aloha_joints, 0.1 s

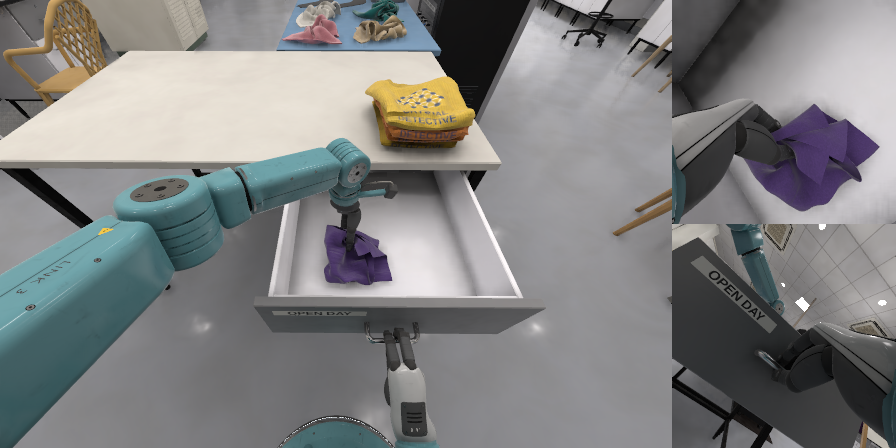R joints -12 27 -58 117 -115 -66 105, 341 -98 688, 86 0 -50, 50 -1 86, 0, tips 16 41 123, 21 54 125, 4 55 125. L joints 91 -3 -89 52 75 -81 56, 561 -33 665, -60 0 -80, -80 1 60, 0, tips 13 -41 125, 21 -51 126, 2 -50 127. Torso joints 127. Base. Head 0 52. Camera 231 0 1169, 62 0 -79, 0 -100 0
[1.589, -0.060, -1.551, 0.902, 1.306, -1.412, 0.970, 0.00, 0.013, -0.041, 0.125, 0.021, -0.051, 0.126, 0.002, -0.050, 0.127, -0.206, 0.471, -1.012, 2.050, -2.007, -1.144, 1.828, 0.00, 0.016, 0.041, 0.123, 0.021, 0.054, 0.125, 0.004, 0.055, 0.125, 0.127, 0.000, 0.000, 0.000, 0.000, 0.906]

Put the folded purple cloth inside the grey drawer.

[1.588, -0.065, -1.548, 0.888, 1.311, -1.416, 0.965, 0.00, 0.020, -0.077, 0.106, 0.019, -0.027, 0.114, 0.006, -0.034, 0.118, -0.216, 0.477, -1.017, 2.057, -2.016, -1.153, 1.828, 0.00, 0.020, 0.070, 0.108, 0.019, 0.031, 0.114, 0.005, 0.045, 0.119, 0.127, 0.000, 0.000, 0.000, -0.002, 0.906]
